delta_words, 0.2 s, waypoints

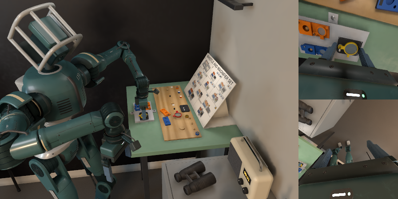R -127 644 609, 0 100 0, -43 0 -90, 110. L -69 875 1226, 0 100 1, 9 1 -100, 68. Base. Camera 904, -2 54 84, 100 4 0

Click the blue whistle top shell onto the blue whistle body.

R right 0 L up 21 tipaway 0 B500500500
